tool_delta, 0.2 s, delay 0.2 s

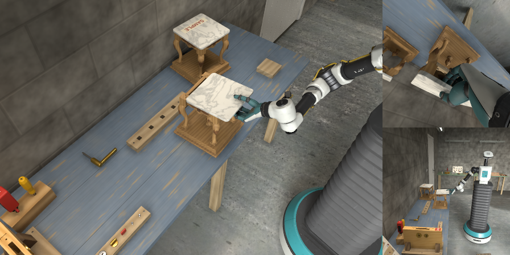R 181 1019 938, -80 -10 59, -12 99 1, 24, tips 15 29 124, 22 67 125, 4 69 124, -12 69 121, -26 64 109. Base. Camera 1268, 0 79 62, 100 0 0

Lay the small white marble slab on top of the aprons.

R500502499500500500515t500491500i500506500m500504500r500505500l499511501 B500500500
